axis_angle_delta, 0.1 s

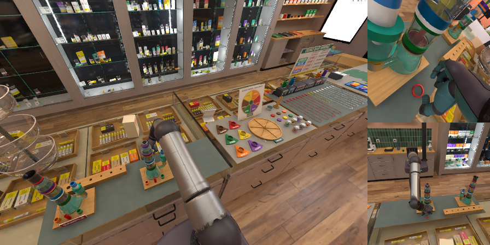R 632 87 53, 0 1 -100, -37 93 1, 26, tips 16 18 107, 16 75 107, 6 43 74, -10 40 66, -22 39 60. Base. Camera 21 120 866, 68 -31 -67, -41 -91 0

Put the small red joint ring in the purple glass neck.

position: 0.0 0.0 -0.5; rotation: -0.09 0.11 0.99 0.5; gripper: 2.7; thumb: 0.0 0.0 0.0; index: 0.0 0.1 0.0; middle: 0.0 0.0 0.1; ring: 0.0 0.0 0.1; little: 0.0 0.0 0.1
base: 0.0 0.0 0.0
